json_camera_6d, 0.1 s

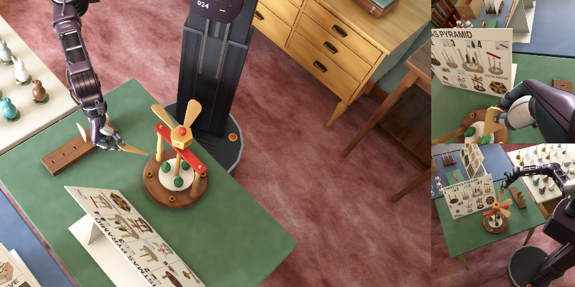R -272 5 1156, 69 47 55, -66 72 22, 0, tips 13 32 105, 20 43 106, 5 44 105, -8 35 48, -18 35 43. Base. Camera 1284, 14 -49 -86
{"arm": {"position": [-0.272, 0.005, 1.156], "rotation": [0.290, 0.517, -0.805, -0.659, 0.718, 0.224], "gripper": 0.000, "thumb": [0.013, 0.032, 0.105], "index": [0.020, 0.043, 0.106], "middle": [0.005, 0.044, 0.105], "ring": [-0.008, 0.035, 0.048], "little": [-0.018, 0.035, 0.043]}, "base": [0.000, 0.000, 0.000]}

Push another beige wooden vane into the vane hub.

{"arm": {"position": [-0.258, -0.003, 1.139], "rotation": [0.241, 0.480, -0.844, -0.536, 0.790, 0.296], "gripper": 0.000, "thumb": [0.014, 0.042, 0.102], "index": [0.019, 0.038, 0.104], "middle": [0.005, 0.039, 0.103], "ring": [-0.008, 0.035, 0.048], "little": [-0.018, 0.035, 0.043]}, "base": [0.000, 0.000, 0.000]}
